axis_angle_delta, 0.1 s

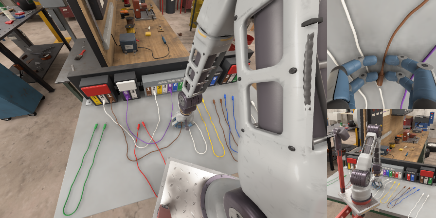R 562 187 -3, 2 0 -100, -31 95 -1, 14, tips 18 -15 130, 18 15 130, -18 15 131, -18 -15 130. Base. Head 16 55. Camera 242 210 594, 55 16 -82, 28 -96 0

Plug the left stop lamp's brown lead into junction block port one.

position: 0.0 0.0 -0.1; gripper: 0.7; thumb: 0.0 0.3 0.0; index: 0.0 -0.4 0.0; middle: 0.0 -0.5 0.0; ring: 0.0 0.5 0.0
